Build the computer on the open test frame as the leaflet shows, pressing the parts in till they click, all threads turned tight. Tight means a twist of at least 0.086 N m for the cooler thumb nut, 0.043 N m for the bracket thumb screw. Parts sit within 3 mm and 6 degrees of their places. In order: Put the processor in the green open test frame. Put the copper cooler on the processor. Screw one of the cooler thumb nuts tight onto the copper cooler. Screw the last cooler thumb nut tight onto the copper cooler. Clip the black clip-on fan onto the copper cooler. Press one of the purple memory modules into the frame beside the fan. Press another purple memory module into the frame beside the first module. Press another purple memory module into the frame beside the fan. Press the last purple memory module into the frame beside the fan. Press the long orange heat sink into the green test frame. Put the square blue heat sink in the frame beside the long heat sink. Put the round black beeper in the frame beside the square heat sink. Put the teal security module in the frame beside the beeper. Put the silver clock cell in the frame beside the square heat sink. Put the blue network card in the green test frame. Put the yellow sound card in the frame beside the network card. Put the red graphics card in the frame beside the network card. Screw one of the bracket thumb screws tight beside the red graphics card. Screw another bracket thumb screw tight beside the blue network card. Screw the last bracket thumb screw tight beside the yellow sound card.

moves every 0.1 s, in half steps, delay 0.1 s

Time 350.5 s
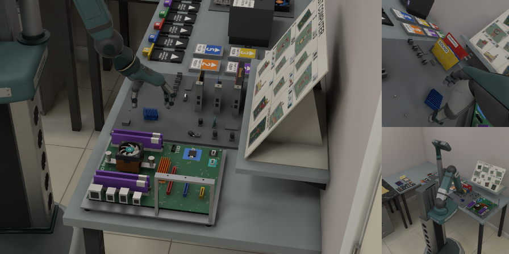C537 R474750607497600500599503513075t515503625i524592626m506595626e410615594

R498528502t500511500i500491500m500488500
R500526502500500502500i500490500m500489500
R500522500t500502500i500496500m500495500
R500512500500500500500t500502500i500496500m500497500
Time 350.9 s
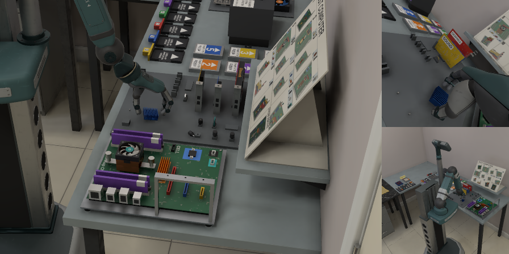C537 R474755607496600500599504514053t515514625i524582626m506581626e414620595

Rt500502499i500499499m500498499
Rt501511498i499495499m500494498
Rt500502500i500498500m500498500
Rt500503500i500495500m500496500
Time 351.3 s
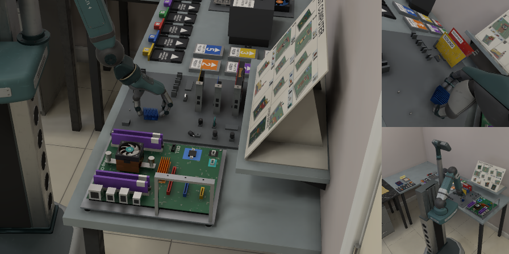C537 R473756607496600500599504514043t516519624i523578625m506577624e415621595

Rt499502501i500495501m500496501
Ri500495500
Rt500504500i500495500m500495500
Rt500499500i500494500m501500500
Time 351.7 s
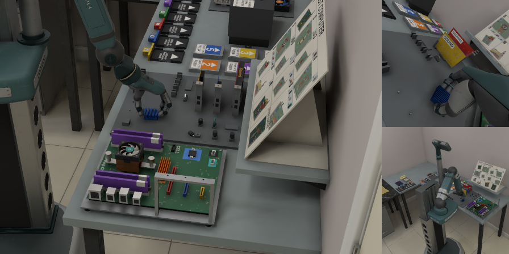C537 R473756607496600500599504514038t515520625i524573626m506573626e415621595

Rt500506499i500497499m500498499
Rt501517496i499494498m500494498
Rt502527492i499490497m500489496
Rt503527492i499488497m500488496
